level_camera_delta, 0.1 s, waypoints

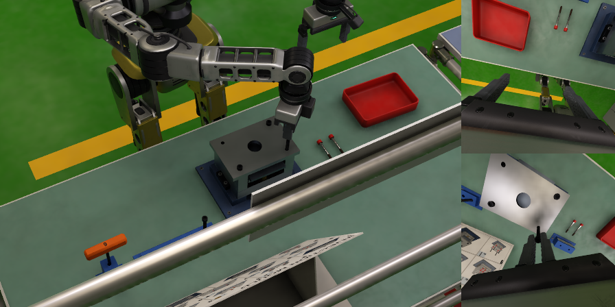R 155 1252 1014, 0 100 0, 35 0 93, 12. L 250 1243 1282, 0 100 0, -88 0 -47, 110. Base. Camera 2374, 2 80 60, 100 -2 0

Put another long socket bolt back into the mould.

R500506500500500500488 L500500500500500500500 B500500500
